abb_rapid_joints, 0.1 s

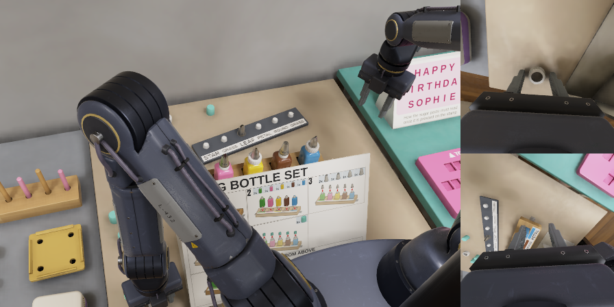R joints -31 30 -38 98 -2 57 57, 467 -227 232, 0 0 -100, -86 -51 0, 47. L joints 19 39 -37 138 -57 -10 21, 208 367 15, 0 0 -100, 18 -98 0, 52. Torso joints 571. Base. Camera -137 352 951, 59 -21 -78, -28 -96 5
T_ROB_R: MoveAbsJ [-31.2,29.9,-38.5,97.9,-2.1,56.7,57.1], vmax, fine, tool0;
T_ROB_R: g_MoveTo 46.9;
T_ROB_L: MoveAbsJ [18.9,38.9,-37.2,137.7,-57.0,-10.5,21.5], vmax, fine, tool0;
T_ROB_L: g_MoveTo 51.5;
Set_torso [571.3];
Set_base [0.0,0.0,0.0];

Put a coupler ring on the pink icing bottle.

T_ROB_L: MoveAbsJ [19.0,38.9,-37.1,137.7,-57.0,-10.4,21.5], vmax, fine, tool0;
T_ROB_L: g_MoveTo 11.5;
